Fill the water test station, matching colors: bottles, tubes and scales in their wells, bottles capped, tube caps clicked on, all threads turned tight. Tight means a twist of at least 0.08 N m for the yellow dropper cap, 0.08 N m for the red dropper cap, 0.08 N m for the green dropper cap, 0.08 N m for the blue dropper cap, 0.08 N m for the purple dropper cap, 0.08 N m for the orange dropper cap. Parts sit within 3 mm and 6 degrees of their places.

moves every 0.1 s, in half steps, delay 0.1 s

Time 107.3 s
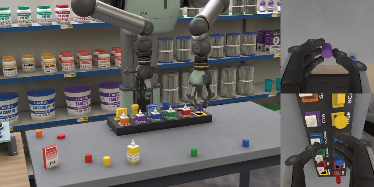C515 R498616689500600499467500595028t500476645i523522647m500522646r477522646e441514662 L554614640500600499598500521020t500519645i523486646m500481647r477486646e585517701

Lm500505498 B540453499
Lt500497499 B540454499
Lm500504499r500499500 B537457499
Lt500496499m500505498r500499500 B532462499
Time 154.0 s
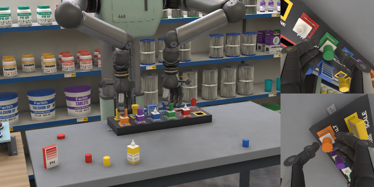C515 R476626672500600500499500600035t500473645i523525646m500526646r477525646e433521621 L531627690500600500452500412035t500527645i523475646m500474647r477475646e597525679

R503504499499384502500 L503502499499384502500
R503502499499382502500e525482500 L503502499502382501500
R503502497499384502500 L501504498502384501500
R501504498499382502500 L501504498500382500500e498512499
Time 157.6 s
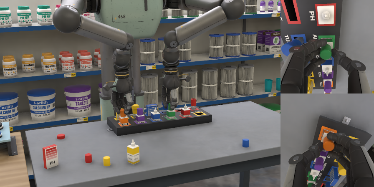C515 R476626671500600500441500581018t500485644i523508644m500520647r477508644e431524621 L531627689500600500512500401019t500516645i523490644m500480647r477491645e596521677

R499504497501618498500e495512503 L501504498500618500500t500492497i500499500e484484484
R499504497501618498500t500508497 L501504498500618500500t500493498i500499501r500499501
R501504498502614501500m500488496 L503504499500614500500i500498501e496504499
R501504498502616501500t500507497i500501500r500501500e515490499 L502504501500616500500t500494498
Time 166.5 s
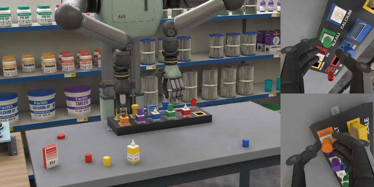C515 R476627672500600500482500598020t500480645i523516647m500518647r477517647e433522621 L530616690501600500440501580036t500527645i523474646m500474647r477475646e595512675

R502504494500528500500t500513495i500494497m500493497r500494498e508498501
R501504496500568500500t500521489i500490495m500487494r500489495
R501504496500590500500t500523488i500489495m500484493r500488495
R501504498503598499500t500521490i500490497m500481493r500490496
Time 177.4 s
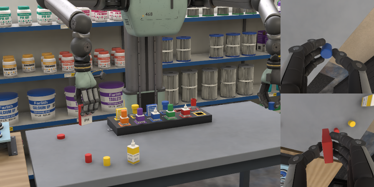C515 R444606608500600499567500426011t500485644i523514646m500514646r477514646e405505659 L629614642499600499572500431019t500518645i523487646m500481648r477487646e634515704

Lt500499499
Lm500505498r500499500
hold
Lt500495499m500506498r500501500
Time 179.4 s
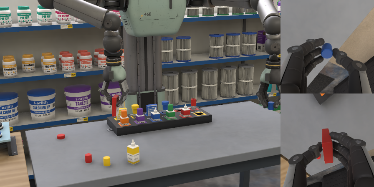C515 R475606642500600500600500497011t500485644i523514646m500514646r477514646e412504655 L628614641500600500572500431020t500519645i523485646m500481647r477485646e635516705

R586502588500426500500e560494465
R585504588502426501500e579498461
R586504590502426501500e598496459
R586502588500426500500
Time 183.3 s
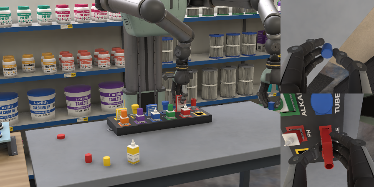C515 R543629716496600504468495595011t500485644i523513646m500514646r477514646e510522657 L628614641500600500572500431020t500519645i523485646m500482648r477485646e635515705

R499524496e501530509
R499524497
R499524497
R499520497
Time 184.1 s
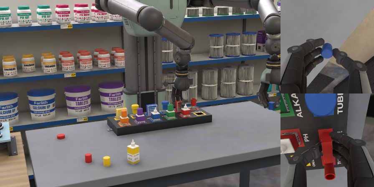C515 R543636716497600504468495595011t500485644i523513646m500513646r477513646e509529658 L628614641500600500572500431020t500519645i523485646m500482648r477485646e634515705

hold
hold
hold
R501504498
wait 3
R499504497t500520491i500487495m500487495r500487495
R499506497t500499500i500499500m500499500r500499500
Ri500501500m500501500r500501500
hold
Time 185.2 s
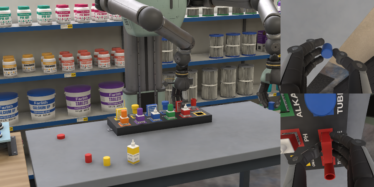C515 R543636716497600504468495595014t500483644i523514647m500514646r477514646e509529658 L628614641500600500572500431020t500519645i523485646m500482648r477485646e635515705

Rt500501500i500501500m500501500r500501500
Rt500500499i500501500m500501500r500501500 L497504495
Rt500496500i500505500m500505500r500505500 L487502500
R499502497t500493500i500508500m500508500r500508500 L473502506500496500500
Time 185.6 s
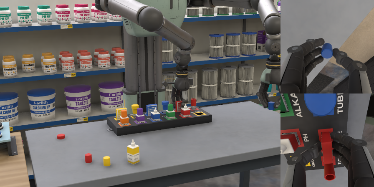C515 R543636716497600504468495595016t500482644i523516647m500516647r477516647e509529658 L628614641500600500572500431020t500519645i523485646m500482648r477485646e634515705

R499490497t500493501i500506500m500506500r500506500 L451502513500488500500
R499476497t500496501r500503500 L427504522500478500500
R497454497t500499501 L404504529502460501500
R490436492t500498500i500502500m500502500r500502500 L387502534502446501500e506496506
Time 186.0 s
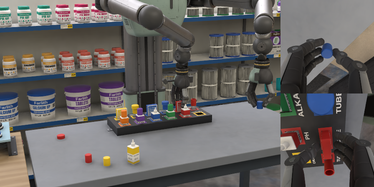C515 R543632716496600504468495595029t500476645i523522647m500522647r477522647e509528658 L615614646500600499581500441020t500519645i523485646m500482648r477485646e636516707

R463430473500502500500t500495500i500505500m500505500r500506500 L380502538500438500500e497488495
R433436454500504500500t500492500i500509500m500509500r500509500 L377502541501434503500e488486485
R410462440500506500500i500507500m500507500 L375504540501434503500e480482478
R398490434500508500500 L377504539502434501500e467490468
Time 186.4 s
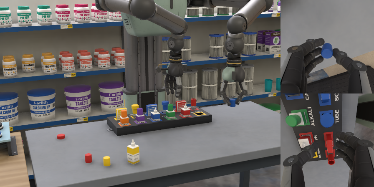C515 R530616708497600504471496596041t500470645i523529647m500529647r477529647e495515648 L585614657500600499599500490020t500519645i523485646m500482648r477485646e632515702

R395500431498510499500 L377504541502432501500e455488459
R395504429498510499500 L377504541501432503500e447490457
R395504429499510502500 L380504542501434503500e439492456
R395502429499512502500 L378500543501434503500e422488450
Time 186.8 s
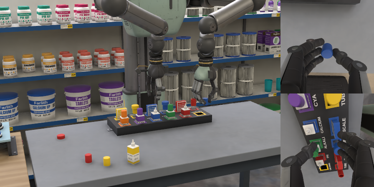C515 R510616695498600503477497597045t500468645i523531647m500531647r477531647e474513641 L561614665500600499594500533020t500519645i523485646m500482648r477485646e623514695

R397504430498512499500 L378502541502434501500e411492451
R397504430498510499500 L378504541502434501500e403494455
R393504436497510501500 L380502542501436503500e397496461
R387504447497510501500 L387506542502438501500e396510469
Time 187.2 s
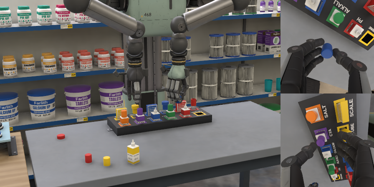C515 R483616679499600502487498599045t500468645i523531647m500531647r477531647e429507646 L531614676500600500562500578020t500519645i523485646m500482648r477485646e598513682

R385502459497510501500 L404510533502454501500
R382502469497512501500 L423516527499472502500
R382502473497512501500 L454522516499486502500
R382504473499510502500 L483526507
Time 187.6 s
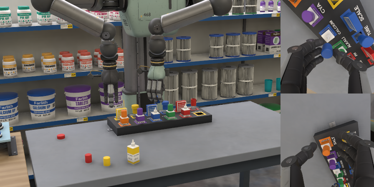C515 R460616672499600501494499600045t500468645i523531647m500531647r477531647e403507662 L514616682500600500542500591020t500519645i523485646m500482648r477485646e584517679

R385504472500510500500 L498518499500498500500
R386504468498512499500e414534663
R381504464497512501500e440520647 L503504497
R377506463499510504500e459510623
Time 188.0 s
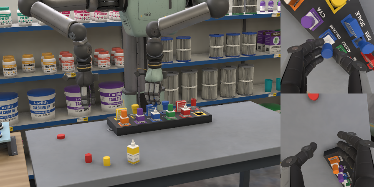C515 R434616666501600501502499600045t500468645i523531647m500531647r477531647e381512692 L513618683500600500541500591020t500519645i523485646m500482648r477485646e581520679

R388522464499508502500e475508593
R403542467e485506564
R438558477499502502500e492500529
R473566487e497492501
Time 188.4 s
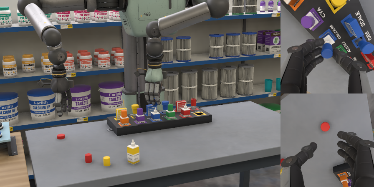C515 R409624659500600500507500600045t500468645i523531647m500531647r477531647e376513706 L512618683500600500541500591020t500519645i523485646m500482648r477485646e581520679

R494556494e502496494
R503538497e497494501
R504518499
hold
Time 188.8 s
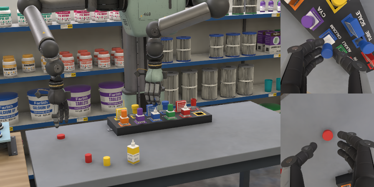C515 R408633658500600500507500600045t500468645i523531647m500531647r477531647e377512701 L513618683500600500541500591020t500519645i523485646m500482648r477485646e581520679

hold
hold
hold
hold
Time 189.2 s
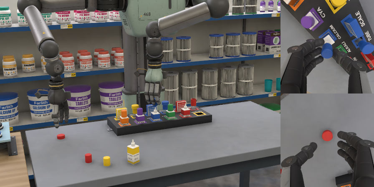C515 R408633659500600500507500600045t500468645i523531647m500531647r477531647e377512700 L513618683500600500541500591020t500519645i523485646m500482648r477485646e581520679

R505502497
R507502498 L503502499
hold
hold
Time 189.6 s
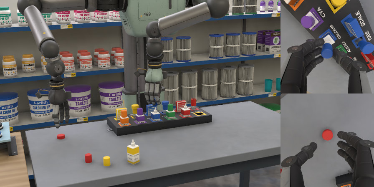C515 R409633658499600500507500600045t500468645i523531647m500531647r477531647e378512700 L513618683500600500541500591020t500519645i523485646m500482648r477485646e581520679

R503510499 L503512499
R503520497 L504522499
R503532497 L504526499
R505544497 L503526499
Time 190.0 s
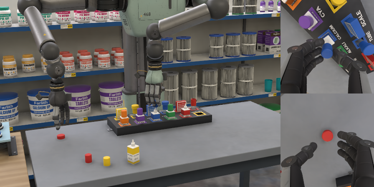C515 R409635658500600500507500600045t500468645i523531647m500531647r477531647e378513699 L513621683500600500541500591020t500519645i523485646m500482648r477485646e581521679

R503548499 L501524498
R503546499t500502500i500498500m500498500r500498500 L503518499t500497499m500505498
R503536499t500505500i500494500m500495500r500495500 L503514499t500492497i500503499m500508497r500503499
R503524499r500491500 L503512499t500486495i500506498m500511496r500506498
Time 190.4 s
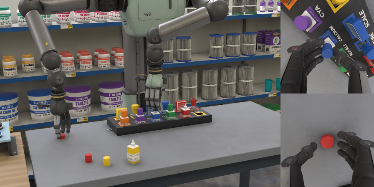C515 R409646658499600500507500600042t500469645i523529647m500529647r477530647e382515691 L513625683500600500541500591020t500519645i523485646m500482647r477485646e580524680

Rt500505500i500494500m500495500r500495500 Lt500482492i500508497m500513495r500508497
Rt500505500i500494500m500495500r500495500 L503504499500504500500t500483493m500514495
Rt500505500m500495500r500496500 L503504499500532500500t500486494m500516495
Rt500504499i500498499m500498499r500498499 L504504499500564500500t500489496i500501500m500516495r500501500e483476494
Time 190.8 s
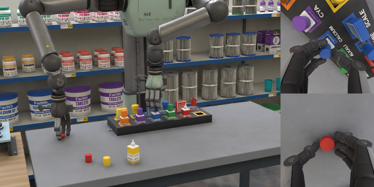C515 R409647659499600500507500600033t500474645i523523647m500524647r477524647e382515690 L513626683500600499545500589018t500514644i523492644m500479648r477492644e580524680

R501504496t500517494i500492497m500491497r500491497 L506504500500590500500t500491497i500499501m500514496r500499501
Rt500527488i500486495m500484495r500486495 L504504499500608500500t500492497e473460493
L503504499501614498500t500493497m500513496
Rt500518493i500492498m500481495r500493499 L503504497501616498500t500494498i500498501r500498501
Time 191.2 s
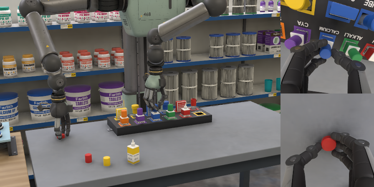C515 R409647658499600500507500600027t500481643i523515644m500526647r477513643e382516690 L513626683500600499593501537018t500515644i523492644m500479648r477492644e578518679

Rt500513495i500495499m500484496r500499501 L503504497503614499500t500496499i500497501m500512497r500497501
Rt500511496i500496499m500485496r500502501 L503504497502612501500t500497499i500497501m500511497r500497501e475480498
Rt500509497i500497499m500487497r500503501 L503504497500612500500t500497499m500510497e485492499
R502504501500500500500t500506499i500499500m500489498r500505502 L503504499500612500500t500497499i500498500r500498500e487500500
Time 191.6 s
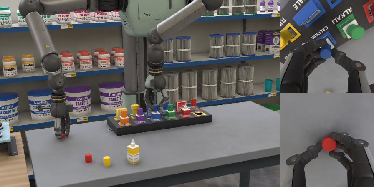C515 R409647658500600500507500600027t500481643i523515645m500526647r477510643e382515690 L513626683500600500589500454019t500516645i523489645m500480647r477490645e575512678

Rt500504499i500500501m500490498r500505502 L501504498500610500500m500511497e487500500
Rt500503499i500501500 L501506498500612500500t500494498i500499500m500512497r500499500e487498500
Rt500502500m500492499r500503501 L501506498498610499500t500492497i500501500r500501500e487504500
Rt500502500i500502501r500503501 L501504498498612499500t500490496i500503499m500512496r500502499e487500500
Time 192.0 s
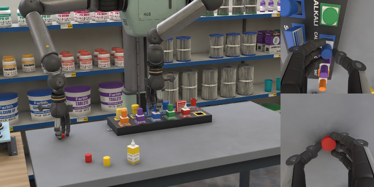C515 R409647659500600500507500600029t500479644i523515645m500525647r477515645e382515690 L513626683500600500514500401019t500517645i523488645m500481647r477488645e575512678

Rt500502500i500502501 L501504498500612500500r500503499e487502500
Rt500504499i500501500m500492498r500501500 L501506498500610500500m500513496e494504500
Rt500503499m500493499 L501504498500612500500t500491497r500501500e494502500
Ri500500501 L501504498500616500500e487502500
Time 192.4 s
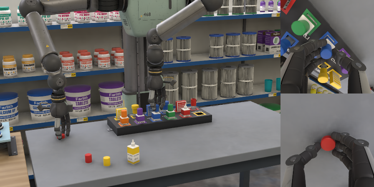C515 R409647659500600500507500600029t500478645i523517645m500525647r477517646e382516690 L513626683500600500443500418018t500516644i523490644m500481647r477491644e575513678

Ri500501501 L501504498500616500500e487500500
L503504499498616499500e487498500
L503504499498616499500e494504500
L503506499500616500500
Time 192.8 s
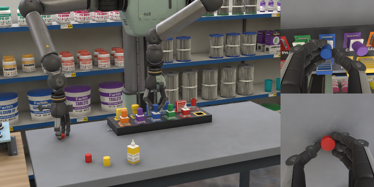C515 R409647659500600500507500600029t500477645i523517646m500525647r477517646e382515690 L513626683501600500400501491018t500516645i523491644m500481647r477491645e574513678

Rt500502500r500501501 L503506499500612500500t500493498i500499501m500513496e492494499
Rm500494499 L503504499500610500500r500499501e487494500
L503504499500606500500t500496499i500499500m500508498r500499500e494502500
L503504497500592500500t500499500i500501500m500501500r500500499e496510501
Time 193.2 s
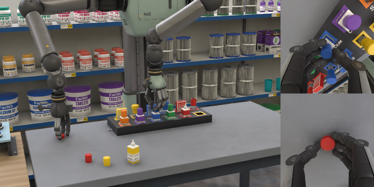C515 R409647659500600500507500600030t500477645i523518646m500524647r477518646e382515690 L513626684500600500428501569019t500517645i523490645m500481647r477490645e574512678

Rt500502499i500501500m500495499r500501500 L504504499500570500500t500500499i500500499m500499500r500500499
L503504497500534500500m500499500r500499500
Rm500496499 Lt500501500i500499500m500499500
Lt500501500i500498500m500499500r500498501
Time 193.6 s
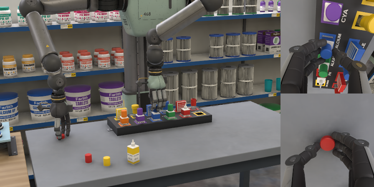C515 R409647659500600500507500600030t500476645i523518646m500524647r477519647e382515690 L513626684500600500461500592022t500518645i523490644m500479648r477490644e574513678

Rt500505499i500499500m500495499r500499500 Lt500504500i500495500m500496499r500495500
Rt500507498i500498499m500493498r500498499 Lt500509500i500489501m500493499r500489501
Rt500508498r500497499 Lt500509500i500488502m500494499r500488501
Rt500506498r500498499 Lt500506500i500490502m500498500r500490502
R503496497m500493499 L503504499500478500500i500494501r500494501
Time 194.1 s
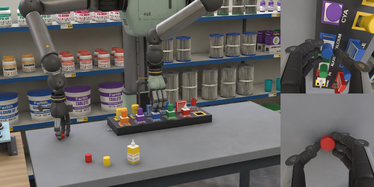C515 R409647659500600500507500600029t500477645i523517646m500524647r477517646e382515690 L513626684500600500461500592033t500524645i523481645m500474647r477481645e574513678

R503486499t500504499 L503502499500446500500i500496501
R503472499t500502500i500501501m500493499r500501501 L503502497501416503500r500498500
R503458499m500494499r500502501 L503502497501398503500
R503460499 L503502497500388500500
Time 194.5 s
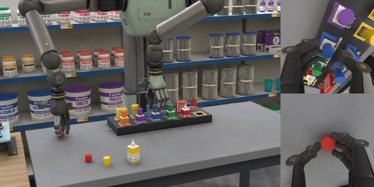C515 R409643659500600500507500600029t500477645i523517646m500524647r477517646e381514693 L513626684500600500430500571035t500527645i523475647m500474647r477476646e577516679

R502470501t500503499 L503502499500382500500
R501484498t500503499 L503504497500382500500
Rt500502499i500501500m500495499 L503504497502386501500e501526504
L503504497502384501500e494506500
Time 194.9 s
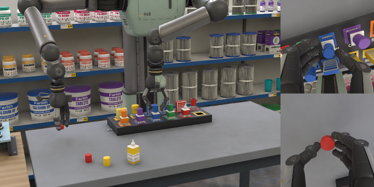C515 R409636659500600500507500600030t500477645i523518646m500524647r477518646e378513698 L513626684500600499400500492035t500527645i523475647m500474647r477475646e581524680

Rm500496499r500501500 L501502498500382500500e490502499
L500502500500384500500e488498498
Rt500503499m500495499 L503504499502386501500e490498499
Rt500504499i500499500m500494499r500499500 L503504499502384501500e488496498
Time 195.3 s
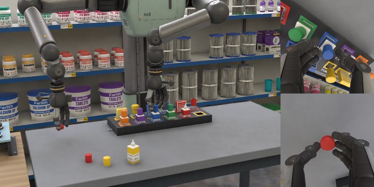C515 R409636659500600500507500600030t500476645i523519646m500524647r477519646e378513698 L513626683500600500443500418035t500527645i523475647m500474647r477475646e581526680

L503504499502382501500e492502499
L503504497500384500500e488498498
R503502497m500495499 L503504497500384500500e490498499
L503502499502382501500e490498499
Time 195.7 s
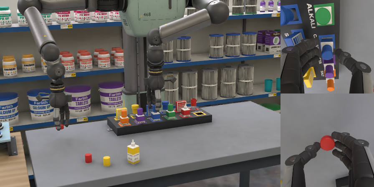C515 R409636659500600500507500600030t500476645i523518646m500523647r477518646e378513698 L513626683500600500527500404035t500527645i523475647m500474647r477475646e581526680

L503502499502384501500e492502499
Rt500503500i500501500r500501500 L503504499500386500500e488498498
Rt500502500m500496499 L501504498500382500500e490500499
L501502498502384501500e490498499
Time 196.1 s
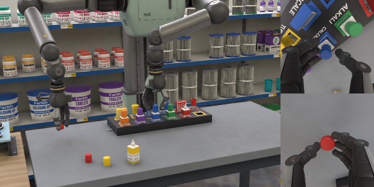C515 R409636659500600500507500600030t500476645i523518646m500524647r477518646e378513698 L513626683500600500592500461035t500527645i523475647m500474647r477475646e581526680

L503504497502384501500t500499500i500501500m500502500e492500499
L503504497500382500500t500496500i500505500m500505500r500504500e490498499
L503504499500384500500t500492500i500508500m500508500r500507500e488496498
L503502499500396500500t500490500i500506500m500506500r500510500
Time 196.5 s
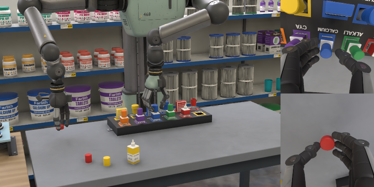C515 R409636658500600500507500600030t500476646i523519646m500524647r477519646e378513698 L513626683500600500583500556031t500525645i523477647m500477647r477476646e581526680

L503502499502412501500t500495500i500506499m500506499r500504500
L503504499499466502500t500495500i500505500m500502500r500505500e496506501
Rr500501500 L504504499499532502500t500490496i500506498m500508497r500504498
L504504501500580500500t500475488i500513495m500515494r500512495
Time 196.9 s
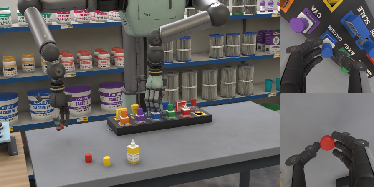C515 R409636659500600500507500600030t500476646i523519646m500524647r477519646e378513698 L513626683500600500549500587022t500520645i523483646m500481647r477483646e582528681

Rt500502499 L503504499500606500500t500467480i500517492m500522491r500517493
L503504497500614500500t500474485i500512495m500521492r500512495
L503502497500618500500t500479489i500508497m500526490r500506498
Rt500503499 L503502499501616498500t500484492i500507498m500524492r500499501
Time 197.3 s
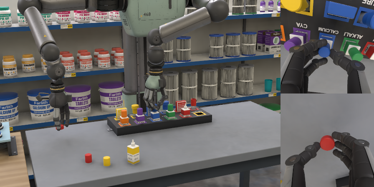C515 R409636658500600500507500600030t500476645i523519646m500524647r477520647e378513698 L513626683500600500594501533015t500510642i523491644m500478647r477497641e581523680

Rt500504499i500499500m500495499r500499500 L503504499501618498500t500487494i500506498m500522493r500497502
L502502501500616500500t500488495i500504499m500519495r500496503
Rm500495498 L504502501500618500500t500490496i500503499m500517495r500496502e466456495
L504504501501614498500t500491497i500501500m500516496r500496502e465466497
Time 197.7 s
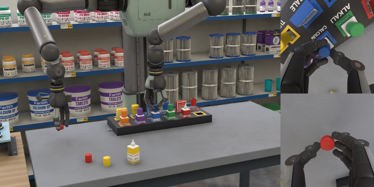C515 R409636658500600500507500600030t500476645i523518646m500524647r477519646e378513698 L513626683499600500579500439016t500512643i523492644m500478647r477495643e576514678

L502504501499614497500t500493497i500499500m500514496r500496501e479494499
L504504499500612500500t500496498m500513496r500496501e487504500
L507506498500616500500t500497499i500498501m500512497r500496502e494502500
L507506498498616499500t500498500e487502500
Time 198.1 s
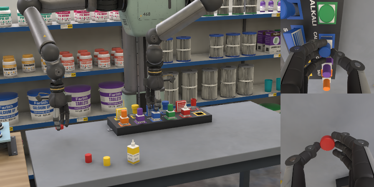C515 R409636659500600500507500600030t500476645i523518646m500523647r477519646e378513698 L512626683500600500515500401017t500513643i523491644m500478648r477491644e575513678

L507504498499616497500t500497499m500516495r500498501e485498499
Re492494525 L507504498499616497500m500513496e491502497
L507504498500618500500t500496498m500509497r500499500e494502500
L505506497500618500500i500499500r500499500e487498500
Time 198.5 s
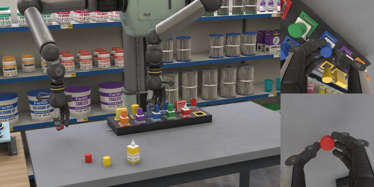C515 R409636659500600500507500600030t500476645i523518646m500523647r477519646e378513698 L513626683500600500425500434017t500516645i523489645m500481647r477489645e575513678

L503506497498616499500t500496499m500509497e487500500
L501506496498614499500t500495499m500511497e485494499
L501504496500616500500t500493497i500501499m500511496r500501499e492498499
L503504497500614500500t500496499i500501500m500505499r500501500e487498500
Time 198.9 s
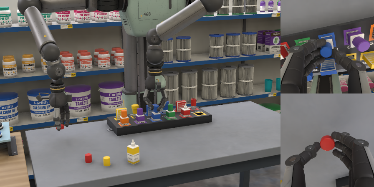C515 R409636659500600500507500600030t500476645i523518646m500523647r477519646e379513697 L513626684500600500400500505017t500516644i523489645m500481647r477488645e574513678

L503504497500614500500t500499500i500500501m500499500r500500501e487500500
L503504497500604500500t500501500i500499500m500499500r500499500e494504500
L503504499500588500500i500498500m500499500r500498500e494504500
Lt500501500i500498500m500499500r500498500
